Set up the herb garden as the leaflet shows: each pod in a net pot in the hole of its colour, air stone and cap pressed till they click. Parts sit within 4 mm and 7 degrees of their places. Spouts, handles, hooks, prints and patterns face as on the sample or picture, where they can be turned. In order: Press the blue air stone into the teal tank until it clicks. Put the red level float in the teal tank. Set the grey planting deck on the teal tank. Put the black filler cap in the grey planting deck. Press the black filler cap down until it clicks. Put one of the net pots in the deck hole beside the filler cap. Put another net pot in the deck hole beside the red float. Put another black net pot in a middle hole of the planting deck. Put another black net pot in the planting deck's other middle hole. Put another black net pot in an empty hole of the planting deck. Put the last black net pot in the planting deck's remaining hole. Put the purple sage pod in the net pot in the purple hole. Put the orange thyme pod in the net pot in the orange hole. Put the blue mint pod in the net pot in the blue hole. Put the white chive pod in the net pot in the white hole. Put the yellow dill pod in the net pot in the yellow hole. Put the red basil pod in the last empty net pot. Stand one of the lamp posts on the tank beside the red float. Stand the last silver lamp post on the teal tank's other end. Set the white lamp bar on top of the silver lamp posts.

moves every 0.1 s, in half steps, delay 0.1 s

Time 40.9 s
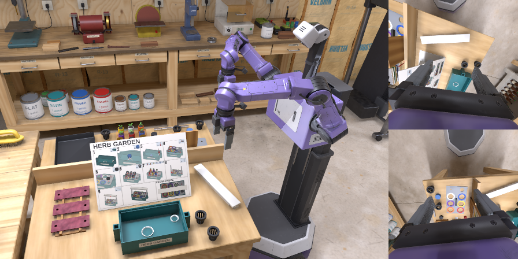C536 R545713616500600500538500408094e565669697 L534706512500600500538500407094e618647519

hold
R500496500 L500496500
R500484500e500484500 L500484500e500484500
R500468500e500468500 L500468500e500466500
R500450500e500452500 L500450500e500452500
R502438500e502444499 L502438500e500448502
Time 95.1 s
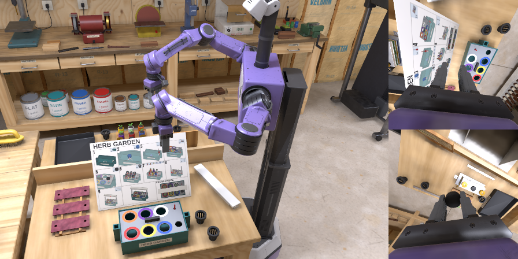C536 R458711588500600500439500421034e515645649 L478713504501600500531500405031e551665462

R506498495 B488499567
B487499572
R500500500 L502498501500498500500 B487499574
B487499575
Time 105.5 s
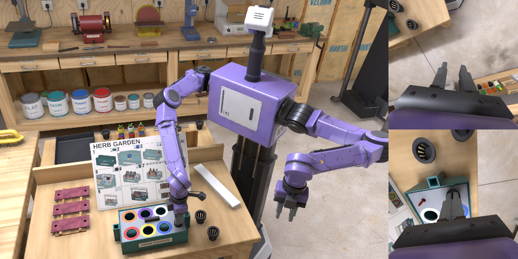C536 R494767458500600500527500404004e477671528 L581713424500600500596500473031e656665460

hold
hold
R498536501
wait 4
R498510501 L479516506502512499537
R498482501 L463530520502528499500
R495444504 L441546541500546500500
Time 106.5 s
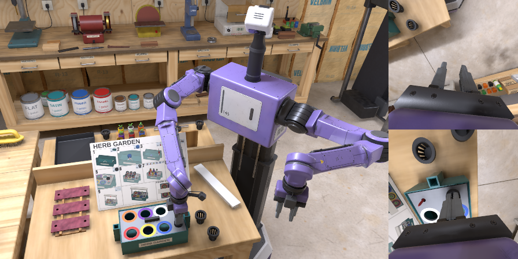C536 R494767458500600500527500404004e477671528 L581713424499600500596501472048e656665460

R490408512e476436526 L428552559500558500500
R473402542 L420558572498564501500
R454414570 L417562575498568501500
R434430588 L414564572501570502500
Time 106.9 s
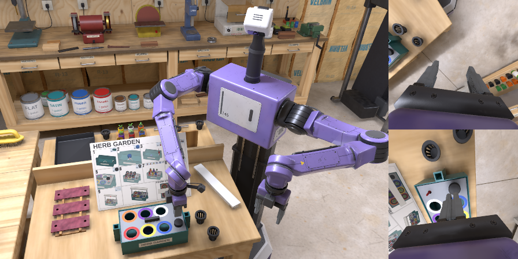C536 R492755460500600500527500404004e473662533 L569723433501600500582500443068e649660456

R428438595e430434594 L413566570501570502500e419486466
R425440598e434444603 L416566572501570502500e412496464
R428438599e442452609 L416566574501568502500e404504465
R429436601502500499500e450456612 L416566574501568502500e397508470
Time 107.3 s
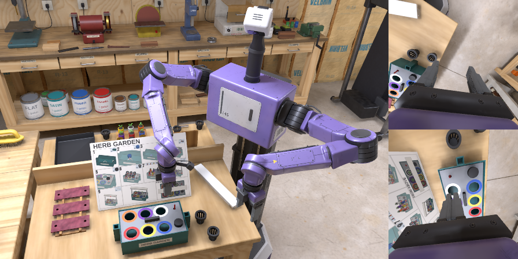C536 R480743476500600499527500404004e461649548 L554734445501600500551500414068e634657450

R429438601e458464616 L414566574501570502500e390516474
R427438602e463472620 L414566572501570502500e388522480
R428440599e470480622 L414566572501570502500e386530487
R426442600e477490623 L414564572499568503500e387538495
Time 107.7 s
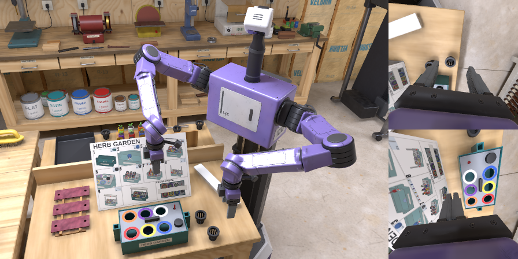C536 R467731494500600499527499404004e453642569 L539746458501600500510500401068e615659445

R427444602e484498623 L416564572499568503500
R426448604e488510624 L419566568501566502500
R424454605e492522622 L427568561501560502500
R422462608e496536621 L448566543501542502500
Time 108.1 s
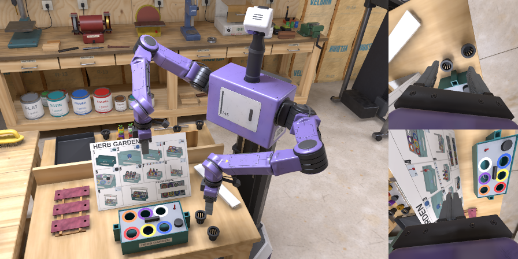C536 R454721511500600499527499404004e449641592 L524757471501600500469500405068e595666445

R421468608e501548617 L469556524499524503500
R422476608e505562611 L488536509499510503500
R426482604502500499540e505582600
R438492587e503588578
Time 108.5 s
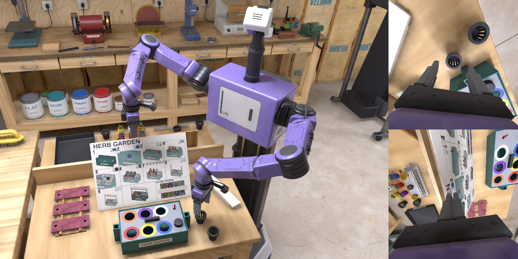C536 R440714530500600499527499404004e449649614 L517768477501600500451500413068e585673447

R452498567e502576552
R471502538e502546527
hold
R497500503
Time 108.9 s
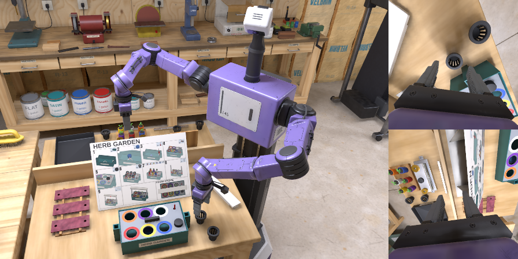C536 R431713543501600499527499404044e450663625 L517768477500600500450500413068e585674447

hold
hold
hold
hold
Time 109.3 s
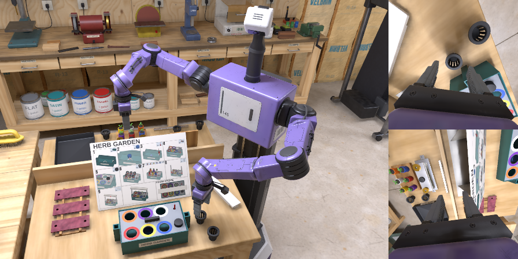C536 R431713543501600500527500404044e450664625 L517768477500600500450500413068e585674447

hold
hold
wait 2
L500502500
L502502499
